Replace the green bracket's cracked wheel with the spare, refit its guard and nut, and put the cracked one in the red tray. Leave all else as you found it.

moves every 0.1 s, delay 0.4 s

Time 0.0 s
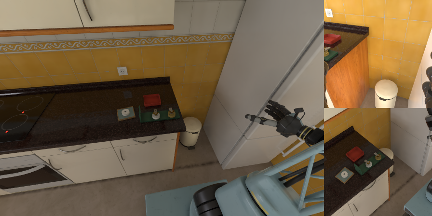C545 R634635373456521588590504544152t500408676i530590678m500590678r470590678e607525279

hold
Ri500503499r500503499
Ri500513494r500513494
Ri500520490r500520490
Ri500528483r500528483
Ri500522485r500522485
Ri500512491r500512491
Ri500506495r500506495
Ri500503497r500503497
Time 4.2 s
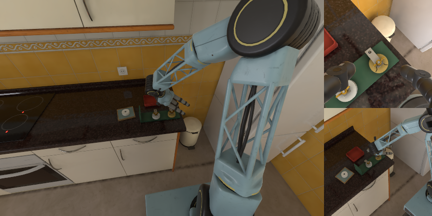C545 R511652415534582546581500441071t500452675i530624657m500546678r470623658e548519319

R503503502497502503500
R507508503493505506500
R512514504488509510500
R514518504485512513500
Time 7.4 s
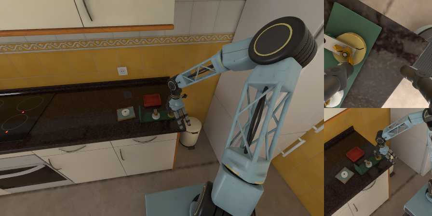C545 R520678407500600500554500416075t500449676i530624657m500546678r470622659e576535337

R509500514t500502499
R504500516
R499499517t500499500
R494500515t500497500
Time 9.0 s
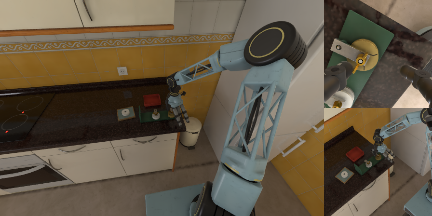C545 R518678413500600500554500416076t500448676i530624657m500546678r470622659e576539341

R516500496t500506499
R516500501t500506499
R515499506t500506499
R514499511
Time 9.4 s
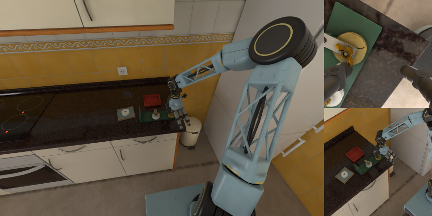C545 R520678407500600500554500416076t500447676i530624657m500546678r470622659e577535337

R509500515
R505500516
R499500516t500499501
R495500515t500497501
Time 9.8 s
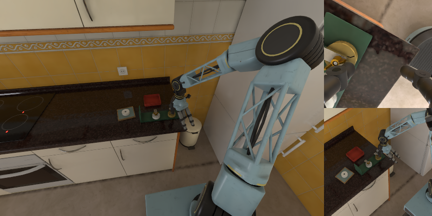C545 R526677407500600500554500416071t500452675i530624657m500546678r470622659e580535335

R489500513t500495501
R486500509
R484500504t500494501
R483500499t500494500
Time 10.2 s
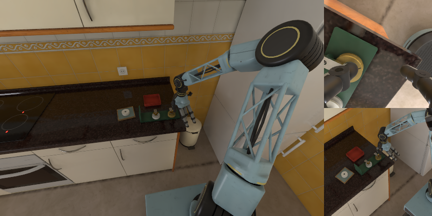C545 R529677413500600499554500416067t500456675i530624657m500546678r470622659e582538337

R483500494t500494500
R485500490
R490500486
R496499484
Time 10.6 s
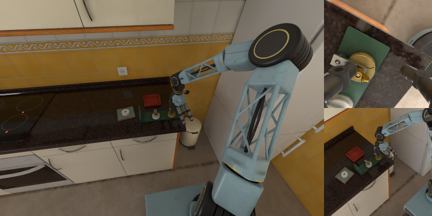C545 R524677417500600499554499416069t500454676i530624657m500546678r470622659e579540341

R501499483t500501500
R504500485t500503500
R504500491t500504500
Rt500505500
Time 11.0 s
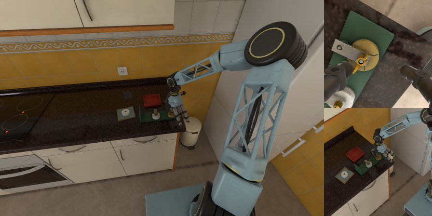C545 R518677413500600500554500416076t500448676i530624657m500546678r470622659e576539341

R501500499
Rt500505500
Rt500505499
Rt500506499
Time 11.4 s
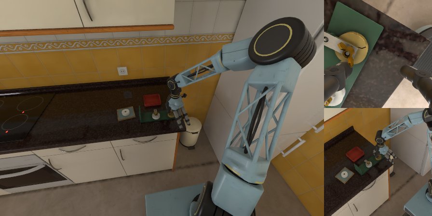C545 R519677408500600500554500416076t500447676i530624657m500546678r470622659e576536338

hold
R504499497
R510499494
R515499495
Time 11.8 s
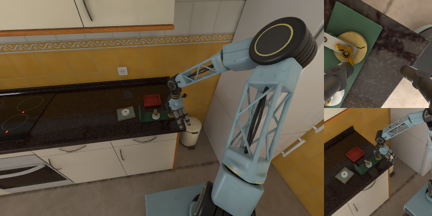C545 R519677408500600500554500416074t500449676i530624657m500546678r470622659e577536337

R517500498
R516500504t500503500
R514500509
R510500513t500501501
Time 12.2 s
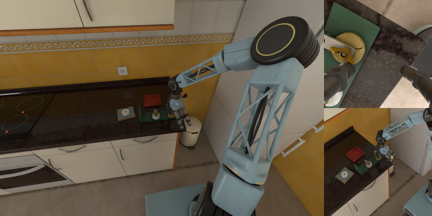C545 R521677406500600500554500416072t500452675i530624657m500546678r470622659e577535336

R506500515t500499501
R501500516
R496500516t500496500
R491500514t500495500
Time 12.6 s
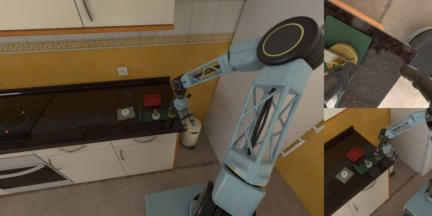C545 R527677408500600500554500416069t500454675i530624657m500546678r470622659e581536335

R487500511t500494500
R485500506t500494500
R483500501t500494500
R483500495
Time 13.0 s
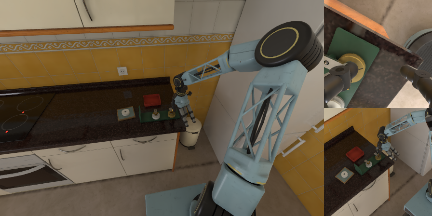C545 R528677414500600500554500416067t500456676i530624657m500546678r470622659e582539338

R485500491t500496500
R489500487
R493499485
R498499484t500501501
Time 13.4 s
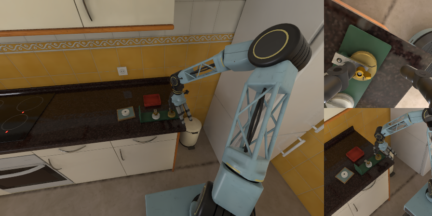C545 R523677417500600499554499416071t500452676i530624657m500546678r470622659e579540341

R503500484t500503501
R509500486t500504500
R513500488t500505500
R515499493t500506500
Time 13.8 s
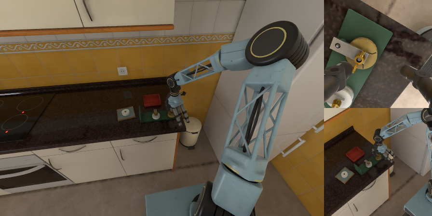C545 R518677412500600500554500416076t500447676i530624657m500546678r470622659e576538340

R516500498
R516500504t500506499
R515500509t500505499
R511500513
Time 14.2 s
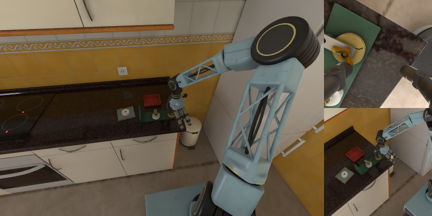C545 R521677407500600500554500416076t500447676i530624657m500546678r470622659e578535336

R507500515
R502500516t500499500
R497500516t500498500
R491500514t500496500
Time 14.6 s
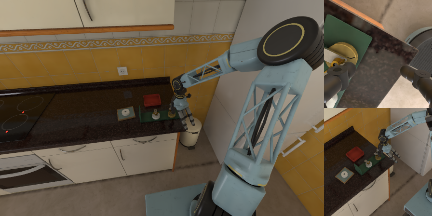C545 R527677407500600500555500416070t500453676i530624657m500546678r470622659e581536335

R487500511
R484499507t500494501
R483500502t500494501
R483500496t500494501
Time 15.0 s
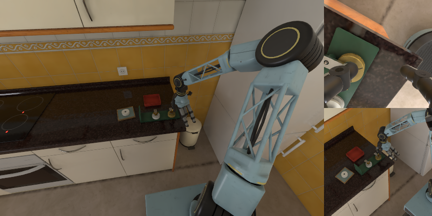C545 R528677414500600500554500416067t500456675i530624657m500546678r470622659e582539338

R485500491t500495500
R489500489
R493500488
R496499490
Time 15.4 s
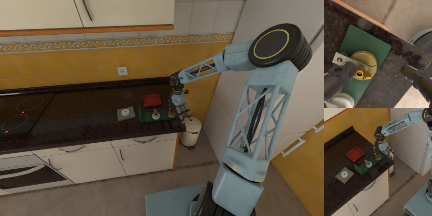C545 R523677417500600499554499416070t500453676i530624657m500546678r470622659e579540341

R499499492t500499500m500499499r500502498
R500500498t500504500i500499501m500494499
R499500506t500501500i500501500m500500499
R498500512t500504500m500498495r500503497
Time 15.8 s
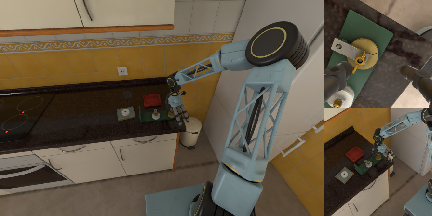C545 R518677413500600500554500416076t500447676i530624657m500546678r470622659e577539341

R499500515t500506495m500496490
R499501515t500509489m500492485
R499502515t500511485m500491487
R499505513t500511486m500491492
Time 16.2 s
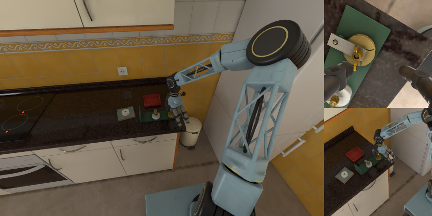C545 R518677412500600500554500416071t500449676i530625657m500543677r470621660e576538340

R499506510t500509491m500490497
R500507505t500506495m500494499
R500508502t500504499m500495500
R500508500t500503500
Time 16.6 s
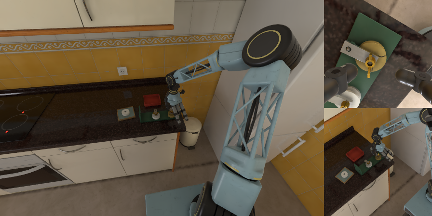C545 R517677419500600499554499416054t500458667i530624658m500535663r470621660e577542344

R500507500t500498504m500499500
R500505500t500504499i500498501m500490496r500501499
Rt500503500i500501499m500499500r500504497
Rt500504499i500501499m500498500
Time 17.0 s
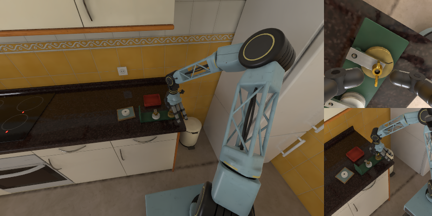C545 R517680421500600499554499416035t500468656i530624658m500527660r470621660e576545347

Rm500504502
Ri500504496m500503501
R500501499t500501500
R500502499501500501500
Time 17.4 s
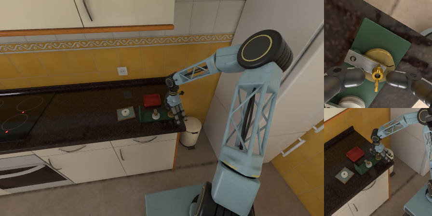C545 R517682421500600500554499416027t500470657i530621661m500521658r470621661e576545348

R500503499i500504496
R500503500
R500503500
R500503500
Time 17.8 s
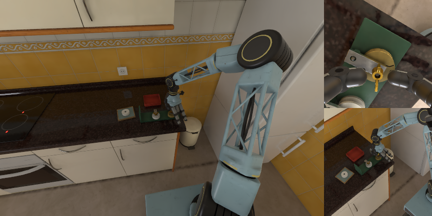C545 R517682421500600500554500416029t500472658i530622660m500524660r470624657e576545348

R500503500
R500504500
R500500500t500500501
hold
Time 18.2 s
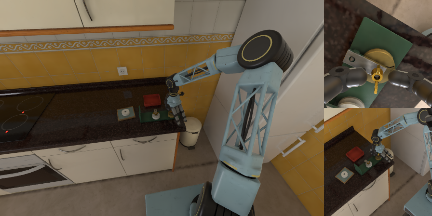C545 R517684421499600500554501416029t500472658i530622660m500525660r470625657e577546348

hold
R500500500
hold
hold
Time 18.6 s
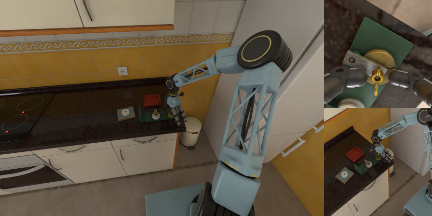C545 R517684421499600501554501416029t500473657i530622660m500525660r470625657e577546349

R500499500t500500501
R500498500t500502500i500503497m500499500
Rt500505500m500495500
hold
Rt500504500m500495500
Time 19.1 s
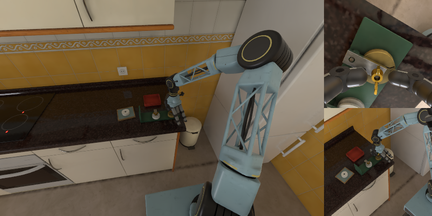C545 R517684421499600501554501416029t500473658i530622660m500525660r470625657e577546349

Rt500503500m500495500
Rt500503500m500495500
Rt500503499m500495500
Rt500504499m500495500
